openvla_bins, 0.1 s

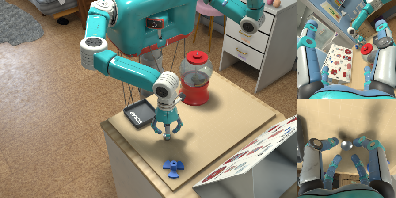R 67 116 1069, 5 74 67, 4 66 -75, 40, tips 0 -30 123, 27 0 124, 0 24 123, -25 0 123. L 295 -429 1118, -60 61 -52, -80 -39 47, 126, tips 0 73 123, 73 0 123, 0 -73 123, -73 0 123. Camera 863, -4 -73 -68

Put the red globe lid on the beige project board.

130 112 126 131 139 129 118 128 128 128 128 128 128 128 128 128 128 128 128 128 128 128 128 128 128 255 128 128 128 128 128 128 128 128 128 128 128 128
